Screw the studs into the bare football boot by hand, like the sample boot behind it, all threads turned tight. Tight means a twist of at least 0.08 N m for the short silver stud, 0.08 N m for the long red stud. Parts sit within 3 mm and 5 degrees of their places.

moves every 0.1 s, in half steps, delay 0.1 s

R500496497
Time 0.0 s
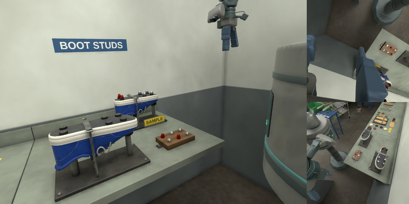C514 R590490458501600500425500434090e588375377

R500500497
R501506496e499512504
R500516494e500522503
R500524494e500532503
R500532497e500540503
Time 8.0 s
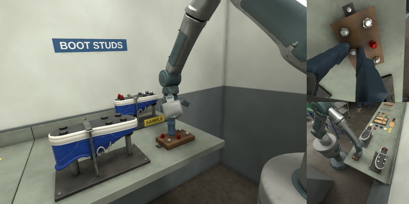C514 R513581416499600491489491401023e549447367

hold
R500502498500500500486
hold
hold
hold
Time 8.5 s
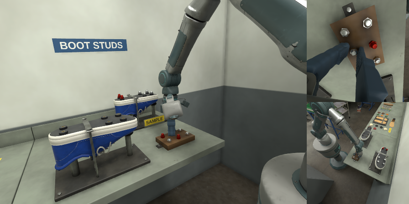C514 R513581416499600491489491401020e549447368

R500502498
hold
R500492498
R500476498500500502507
R500448496500488502500
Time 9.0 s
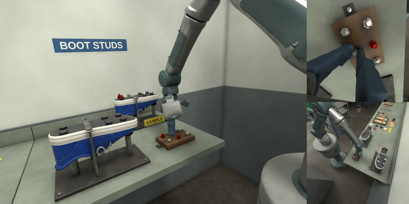C514 R513581416499600491489491401013e549447368

R499424494500466500500
R493404486502438500500
R484390478500416500500
R472382466500404498500
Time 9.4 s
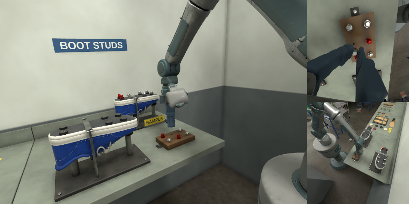C514 R513567415500600492512492401013e552441361

R459384454501400498500
R447394442501400498500
R435404433500400500500
R425418428499400499500
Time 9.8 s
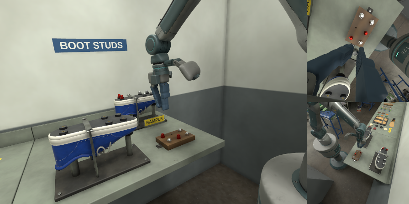C514 R505544406506600495573492432013e555433347

R420428423499398498500
R415440418498398501500
R412450416498400502500
R409462415500400502500
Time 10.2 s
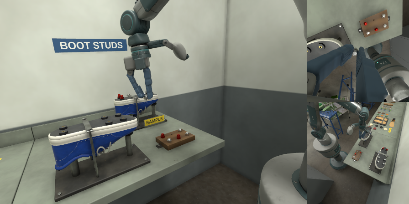C514 R489529391510600500599490497013e552430337

R407476414500400502500
R414492420499404502500
R423508433499408502500
R443520450499428502500
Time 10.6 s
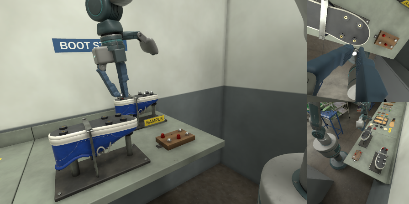C514 R470524374508599506577490562013e546431330

R467530468498458501500
R487526485499482503500
R500514496
R502500499
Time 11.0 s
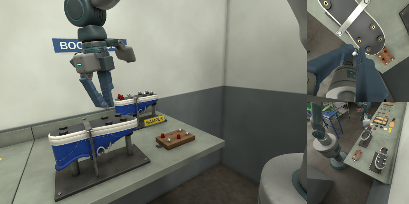C514 R461530366506600508550490586013e541433328

hold
hold
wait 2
R505496502
hold
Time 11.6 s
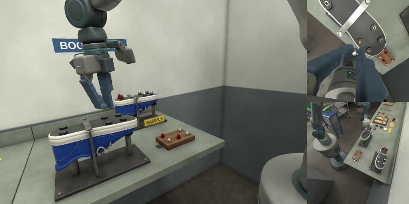C514 R461530366505600508550491586013e541433328

hold
hold
R497520520
R493540536502502499500
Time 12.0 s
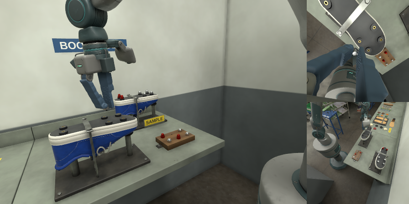C514 R461530367505600508550491586013e541433328

R495546532
R500534512
R504522500
R503514498
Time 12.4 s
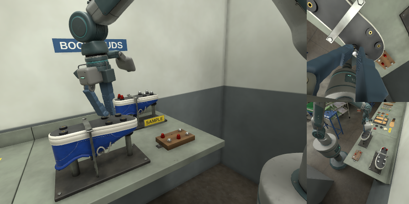C514 R460538372506599508551490585013e536436332

R503510501
R503508501
R503504501
hold
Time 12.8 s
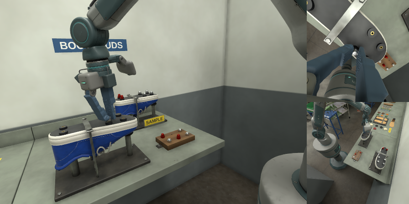C514 R460541372505599509551490585013e535437332

hold
R505500497503550498500
R509500495506600494500
R509500491504624495500
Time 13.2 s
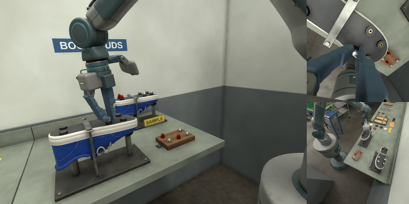C514 R460541371508599509568488572012e535437332

R507500493500626497500
R505500491498628499500
R503500490498628499500
R500500492498626498500
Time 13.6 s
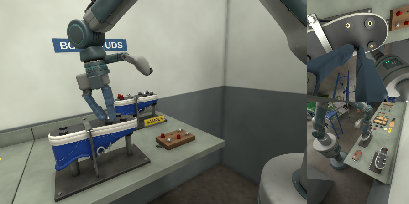C514 R461541370514599499599486492012e532439334

R499500492498626498500
R498500494500628500500
R497500495500628500500
R494500497499628501500
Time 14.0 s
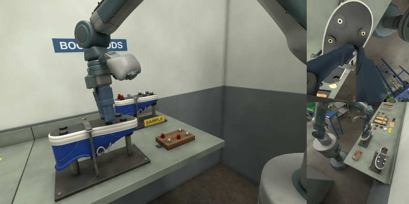C514 R460541368508599489556487418012e533440336

R494500499497626501500
R496500501498626499500
R496500504500628500500
R497500505500628500500
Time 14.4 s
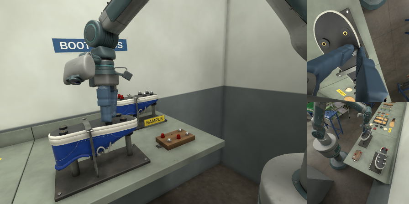C514 R459541367496599487472486405012e536437336

R497500508500628500500
R498500508498626501500
R500500508499626501500
R502500508500624500500
